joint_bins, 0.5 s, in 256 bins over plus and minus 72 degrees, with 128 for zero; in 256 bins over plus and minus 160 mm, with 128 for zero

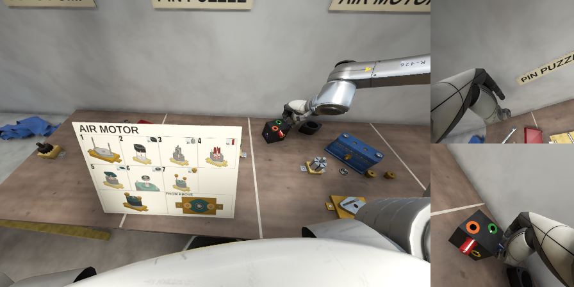R joints 103 94 -120 118 -121 38 -128, 532 -400 913, 2 -15 -99, 99 14 0, 4, tips 16 36 134, 17 65 135, 7 48 68, -11 47 60. L joints 121 52 -60 61 -95 103 -145, 629 133 1424, 0 0 -100, -100 0 0, 13, tips 15 -30 134, 16 -71 135, 7 -47 80, -11 -44 71. Torso joints 674. Base. Head -9 52. Camera 129 -13 1365, 61 -9 -79, -15 -99 0

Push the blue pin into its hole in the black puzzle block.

128 127 129 130 126 130 131 0 128 121 131 127 134 131 128 128 128 128 128 128 128 128 128 128 128 128 128 32 128 128 128 128 128 128 128 128 128 128 128 128 128 128 128 128 128 128
